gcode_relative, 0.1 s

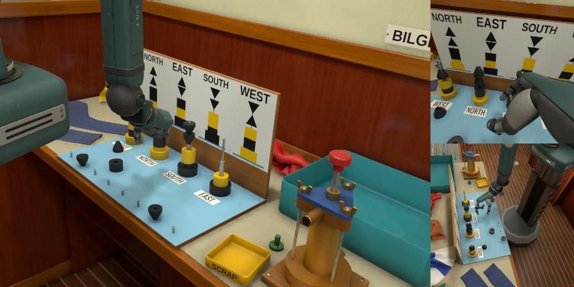R 594 84 948, 30 48 -82, 85 -53 0, 29, tips 15 16 124, 15 78 126, 7 43 74. Camera -267 -483 1400, 83 37 -41, 43 -90 6

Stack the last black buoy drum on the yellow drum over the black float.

G91 G1 X-3.0 Y21.0 Z-7.8 A0.0 B0.0 C2.1 S28.8
